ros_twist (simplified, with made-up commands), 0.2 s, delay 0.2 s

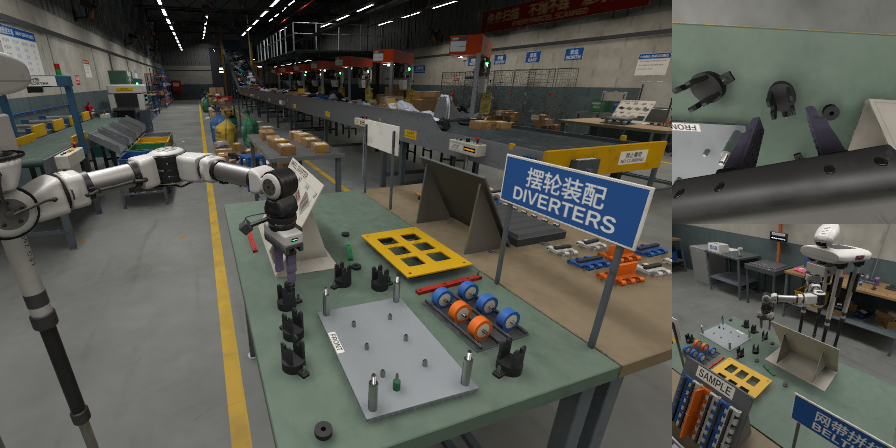R 785 87 98, 0 2 -100, -54 84 1, 52. Base. Camera 878 -722 534, 4 93 -36, 100 -4 -1

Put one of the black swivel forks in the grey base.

twist: {linear: {x: -0.001, y: -0.005, z: -0.026}, angular: {x: 0.00, y: 0.00, z: 0.00}}
gripper: {position: 0.052}
cmd_vel: {linear: {x: 0.000, y: 0.000}, angular: {z: 0.00}}
